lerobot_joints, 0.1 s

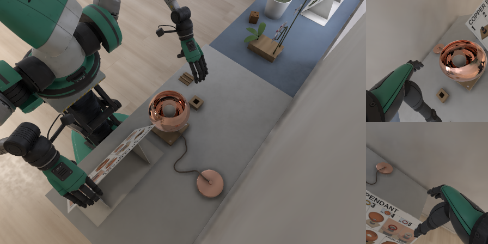R joints 118 66 -77 109 -97 89 -138, 500 -264 375, 1 1 -100, 100 0 1, 96, tips 15 -12 123, 21 106 124, 4 106 125, -13 107 122, -28 104 102. L joints 20 144 -17 123 -26 31 156, 429 330 289, 1 -1 -100, -94 34 -1, 96, tips 15 31 112, 21 -124 112, 4 -125 113, -13 -125 110, -29 -121 89. Torso joints 241. Base. Camera 791 -234 1100, -24 39 -89, 78 63 6
{"right_j1.pos": 117.8, "right_j2.pos": 66.1, "right_j3.pos": -77.2, "right_j4.pos": 108.5, "right_j5.pos": -97.1, "right_j6.pos": 89.3, "right_j7.pos": -138.1, "right_grip.pos": 100, "right_thumb_x.pos": 15.0, "right_thumb_y.pos": -12.0, "right_thumb_z.pos": 123.1, "right_index_x.pos": 21.1, "right_index_y.pos": 105.6, "right_index_z.pos": 124.2, "right_middle_x.pos": 4.0, "right_middle_y.pos": 106.3, "right_middle_z.pos": 125.3, "right_ring_x.pos": -12.5, "right_ring_y.pos": 106.7, "right_ring_z.pos": 121.6, "right_little_x.pos": -28.1, "right_little_y.pos": 104.4, "right_little_z.pos": 102.2, "left_j1.pos": 20.4, "left_j2.pos": 143.8, "left_j3.pos": -17.4, "left_j4.pos": 122.6, "left_j5.pos": -26.1, "left_j6.pos": 31.2, "left_j7.pos": 156.2, "left_grip.pos": 100, "left_thumb_x.pos": 14.8, "left_thumb_y.pos": 30.8, "left_thumb_z.pos": 112.1, "left_index_x.pos": 20.7, "left_index_y.pos": -124.1, "left_index_z.pos": 112.5, "left_middle_x.pos": 4.0, "left_middle_y.pos": -124.7, "left_middle_z.pos": 113.2, "left_ring_x.pos": -13.0, "left_ring_y.pos": -125.3, "left_ring_z.pos": 109.9, "left_little_x.pos": -29.4, "left_little_y.pos": -120.8, "left_little_z.pos": 88.6, "t1.pos": 240.5, "forward.pos": 0.0, "left.pos": 0.0, "turn_left.pos": 0.0}

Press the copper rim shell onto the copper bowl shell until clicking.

{"right_j1.pos": 117.8, "right_j2.pos": 66.1, "right_j3.pos": -77.3, "right_j4.pos": 108.5, "right_j5.pos": -97.1, "right_j6.pos": 89.3, "right_j7.pos": -138.1, "right_grip.pos": 100, "right_thumb_x.pos": 14.9, "right_thumb_y.pos": -12.0, "right_thumb_z.pos": 123.1, "right_index_x.pos": 21.1, "right_index_y.pos": 105.6, "right_index_z.pos": 124.3, "right_middle_x.pos": 3.9, "right_middle_y.pos": 106.3, "right_middle_z.pos": 125.3, "right_ring_x.pos": -12.6, "right_ring_y.pos": 106.7, "right_ring_z.pos": 121.6, "right_little_x.pos": -28.2, "right_little_y.pos": 104.3, "right_little_z.pos": 102.2, "left_j1.pos": 25.2, "left_j2.pos": 145.3, "left_j3.pos": -26.2, "left_j4.pos": 121.3, "left_j5.pos": -26.2, "left_j6.pos": 32.3, "left_j7.pos": 155.2, "left_grip.pos": 100, "left_thumb_x.pos": 14.5, "left_thumb_y.pos": 31.6, "left_thumb_z.pos": 111.6, "left_index_x.pos": 20.8, "left_index_y.pos": -124.1, "left_index_z.pos": 112.5, "left_middle_x.pos": 4.0, "left_middle_y.pos": -125.0, "left_middle_z.pos": 113.5, "left_ring_x.pos": -13.0, "left_ring_y.pos": -125.3, "left_ring_z.pos": 110.0, "left_little_x.pos": -29.0, "left_little_y.pos": -120.5, "left_little_z.pos": 89.4, "t1.pos": 240.5, "forward.pos": 0.0, "left.pos": 0.0, "turn_left.pos": 0.0}
